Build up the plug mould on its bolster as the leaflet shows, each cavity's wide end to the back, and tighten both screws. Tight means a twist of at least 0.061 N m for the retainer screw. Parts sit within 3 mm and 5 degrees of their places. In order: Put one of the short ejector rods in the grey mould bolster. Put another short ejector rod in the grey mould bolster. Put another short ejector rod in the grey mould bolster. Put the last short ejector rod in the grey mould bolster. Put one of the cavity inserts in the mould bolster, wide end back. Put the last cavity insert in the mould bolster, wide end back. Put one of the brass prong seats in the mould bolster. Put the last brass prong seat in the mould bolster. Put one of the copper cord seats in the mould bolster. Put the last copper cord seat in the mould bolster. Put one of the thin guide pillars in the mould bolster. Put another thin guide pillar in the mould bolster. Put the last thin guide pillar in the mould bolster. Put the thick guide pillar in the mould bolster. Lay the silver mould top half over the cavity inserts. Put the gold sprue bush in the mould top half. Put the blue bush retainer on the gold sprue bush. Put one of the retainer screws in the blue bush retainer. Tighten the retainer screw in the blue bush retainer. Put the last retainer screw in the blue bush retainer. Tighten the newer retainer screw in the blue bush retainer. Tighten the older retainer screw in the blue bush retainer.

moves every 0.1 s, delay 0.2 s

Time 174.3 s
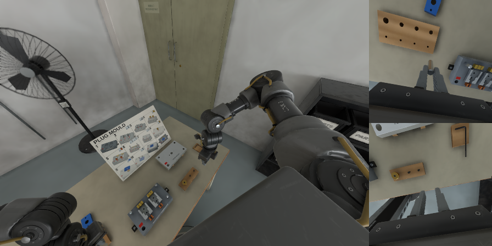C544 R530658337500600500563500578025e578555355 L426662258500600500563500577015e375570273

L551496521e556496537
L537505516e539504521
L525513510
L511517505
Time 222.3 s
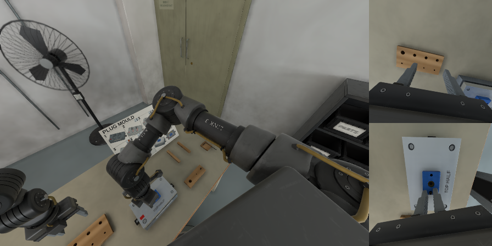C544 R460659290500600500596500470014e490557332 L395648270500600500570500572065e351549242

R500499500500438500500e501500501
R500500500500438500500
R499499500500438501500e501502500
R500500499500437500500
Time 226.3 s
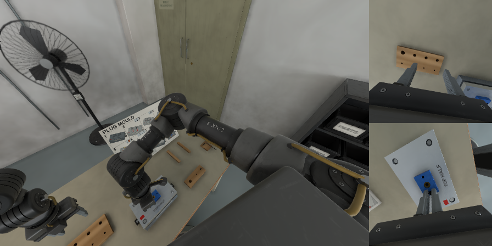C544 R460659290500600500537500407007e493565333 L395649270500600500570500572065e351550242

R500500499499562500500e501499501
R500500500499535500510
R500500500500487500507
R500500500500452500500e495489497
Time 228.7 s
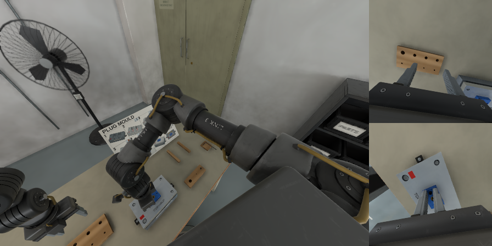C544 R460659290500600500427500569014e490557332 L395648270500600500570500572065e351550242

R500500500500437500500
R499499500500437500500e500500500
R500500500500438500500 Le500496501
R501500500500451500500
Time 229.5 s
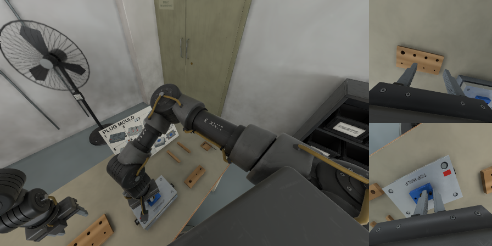C544 R460660290500600500417500444014e489556331 L395649270500600500570500572065e351549242

R500500500500525500486
R500500500500550500500
R500500500500561500500
R500500500500563500500
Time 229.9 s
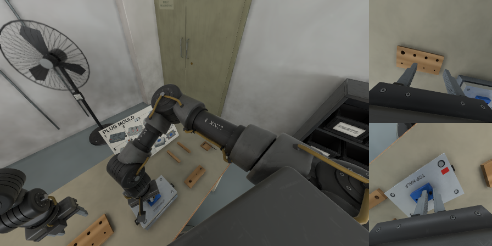C544 R460659290500600500403500475007e491558332 L395649270500600500570500572065e351549242

R500500500500563500500
R500500500500562500500
R500500500500562500500
R501500500500562500500e500501500
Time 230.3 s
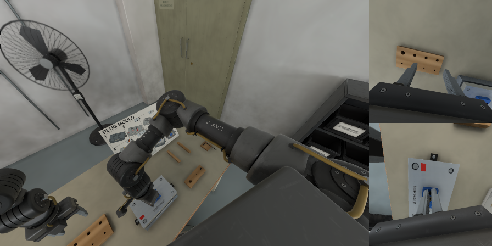C544 R460660290500600500420500560007e493564333 L395649270500600500570500572065e351549242

R501500500500562500500
R501500500500562500500e499499499
R501500500500562499500e498499498
R501500499500562499500
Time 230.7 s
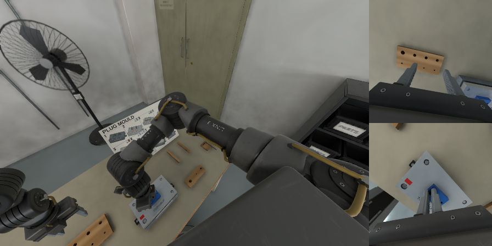C544 R460659290500600500497500600007e494565334 L396648270500600500570500572065e351549242

R501500499500562500500e499500499
R501500499500562500500e499496500
R501500499500562500500
R501500499500562499500e499500499
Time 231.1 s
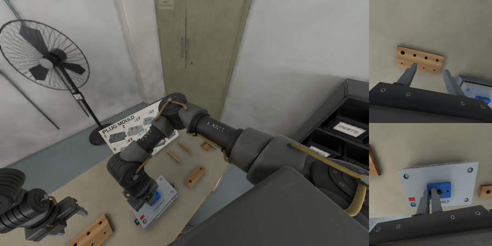C544 R460659290500600500576500565007e493565333 L395649270500600500570500572065e351549242

R501499499500563499500e499500499
R500499499500563500500e500501500
R500499499500563500500e500497501
R500499499499561500500
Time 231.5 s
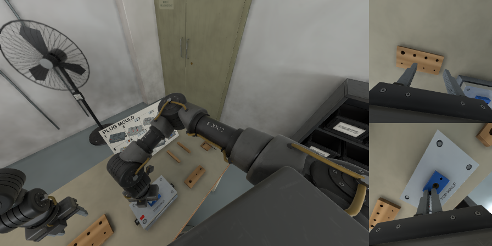C544 R460659290500600500598500481007e494566333 L395649270500600500570500572065e351549242

R500499499500562500500e500499500
R500499499500562500500e499499499
R500499499500562500500e501501501
R500499499500563500500e500497501
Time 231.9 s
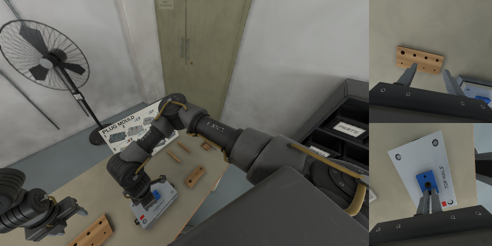C544 R460660290500600500548500412007e493565333 L395649270500600500570500572065e351549242

R500499499500562500500e500497501
R500499500500553500510
R500499500500513500507
R500499500500467500500
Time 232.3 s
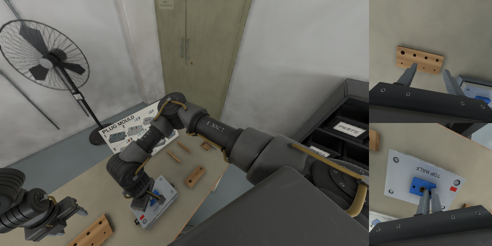C544 R460659290500600500464500407007e494565334 L395648270500600500570500572065e351549242

R500500500500443500500e496488498
R500500500500438500500
R500500500499438500500e495486497
R500501500499437500500
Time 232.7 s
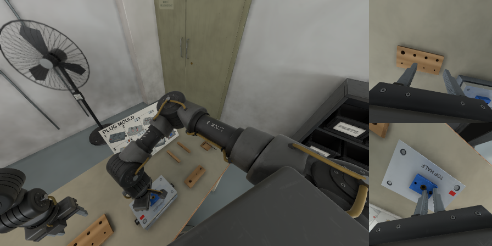C544 R460660290500600500526500403014e492563333 L395649270500600500570500572065e351549242

R501500500500437500500
R501500500500437501500e499498499
R500500499500437501500
R500500500500438500500e501502501
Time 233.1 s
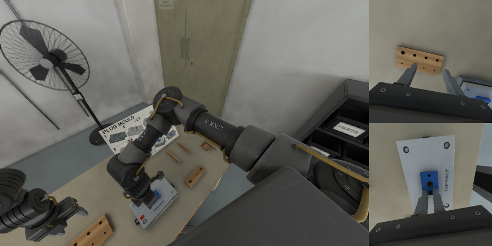C544 R460660290500600500592500460014e491559332 L395649270500600500570500572065e351549242

R500500500500437500500
R500500500500437500500e500500500
R500499500500438500500e501501501
R500500500500438500500
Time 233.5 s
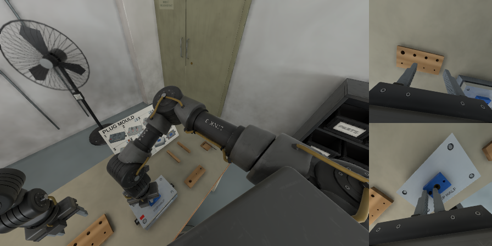C544 R460660290500600500588500547014e490558332 L395648270500600500570500572065e351549242

R500500500500438500500e500500500
R500499500500438501500
R500500500500438501500e502500502
R500500500500439500500e502502502
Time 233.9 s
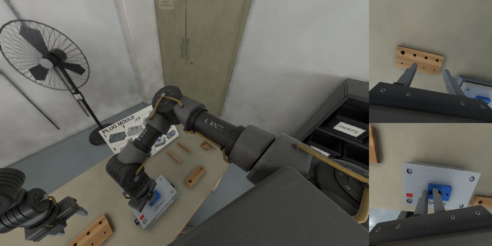C544 R460660290500600500518500598014e490558332 L395649270500600500570500572065e351549242

R501500500500438500500
R500500500500438500500e502501502
R500500500500437500500
R501500500500442500500e501500501
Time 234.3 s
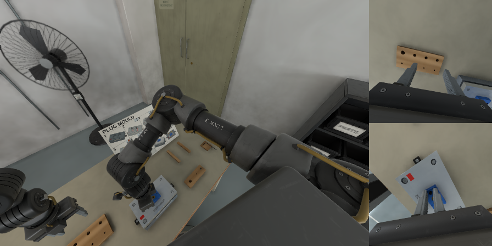C544 R460659290500600500435500576014e491558332 L395648270500600500570500572065e351549242

R500500500500462500500
R500500500
hold
hold
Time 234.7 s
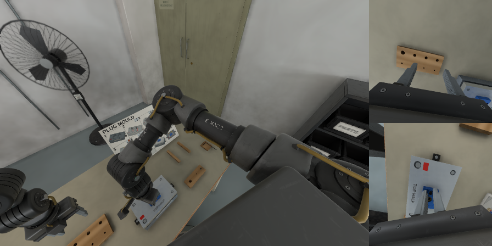C544 R460659290500600500405500530014e490558332 L395648270500600500570500572065e351549242

R501500500500521500486
R501500500500542500500
R500500500500552500500
R500500500500552500500
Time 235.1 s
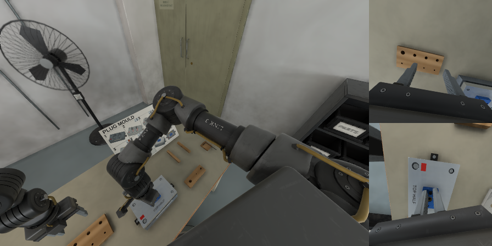C544 R460659290500600500417500556010e491559332 L395648270500600500570500572065e351549242

R500500500500552500500
R500500500500553500500
R500500500500553500500e503509501
R500500500500553500500e500500500
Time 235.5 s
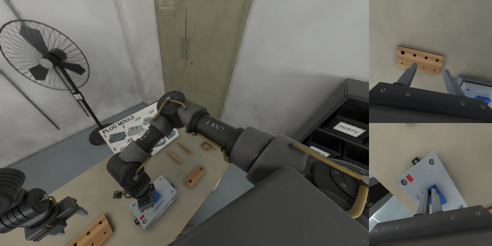C544 R460659290500600500477500597007e493564334 L395648270500600500570500572065e351549242

R500500500500553500500
R500500500500550500500e501504500
R500500500500538500500
R500500499500526500500e498497499
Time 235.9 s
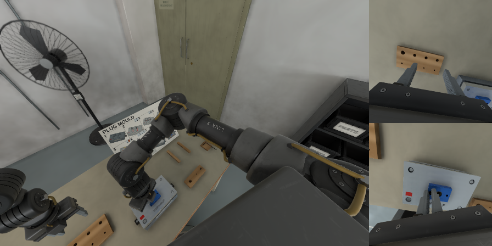C544 R460660290500600500549500587007e494566334 L395649270500600500570500572065e351549242

R500500499500519500500e497492499
R500500499500517500500
R500500499500517500500
R500500499500519500500
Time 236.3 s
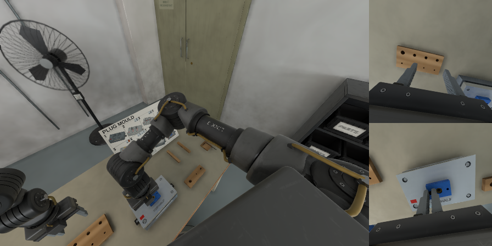C544 R460659290500600500575500566007e493565333 L395648270500600500570500572065e351549242

R500500499500531500500e501502501
R500500499500544500500e499496500
R500500499500550500500e499496500
R500500499500552500500
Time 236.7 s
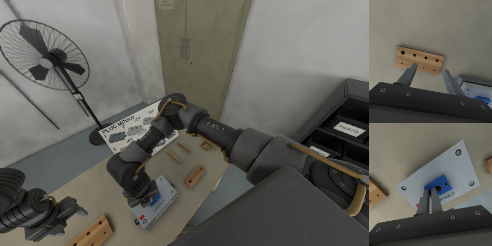C544 R460659290500600500596500528007e493565333 L395648270500600500570500572065e351549242

R500500499499553500500e501500501
R500500499499553500500e500499500
R500500499500552500500
R500500499500553500500e500500500
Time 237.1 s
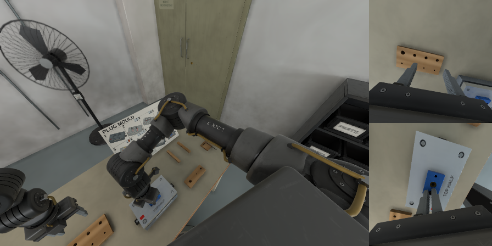C544 R460659290500600500589500455007e493564333 L395648270500600500570500572065e351549242

R500500499500553500500e499496500
R500500499500553500500
R500500499500552500500e503506502
R500500500499552500500e500498500
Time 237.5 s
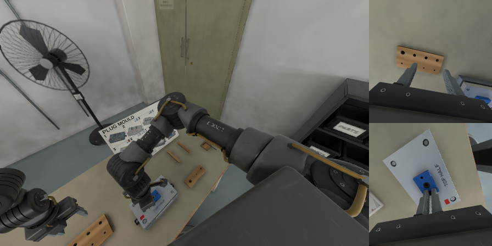C544 R460659290500600500534500406007e493565333 L395648270500600500570500572065e351549242

R500500500499552500500
R500500500500549500500e502504501
R500500500500532500500
R500500500500513500500
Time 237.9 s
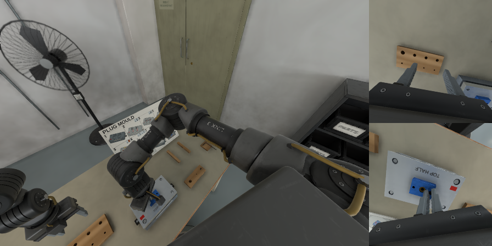C544 R460660290500600500462500407007e494566334 L395649270500600500570500572065e351549242

hold
R500500500500499500500
hold
hold
